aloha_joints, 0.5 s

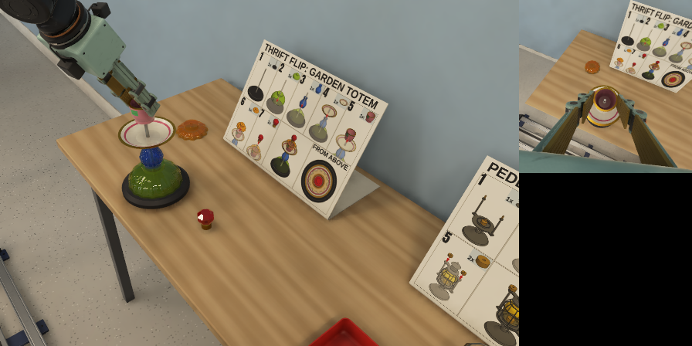R joints -35 41 110 -70 24 -67, 795 374 260, 49 -13 -86, -25 -97 0, 57. Torso joints 228. Base. Camera 41 -187 807, 72 26 -64, 35 -94 1
[-0.609, 0.713, 1.912, -1.227, 0.423, -1.161, 0.32, 0.228, 0.000, 0.000, 0.000]

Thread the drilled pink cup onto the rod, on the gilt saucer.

[-0.608, 0.771, 1.921, -1.381, 0.405, -0.994, 0.27, 0.228, 0.000, 0.000, 0.000]
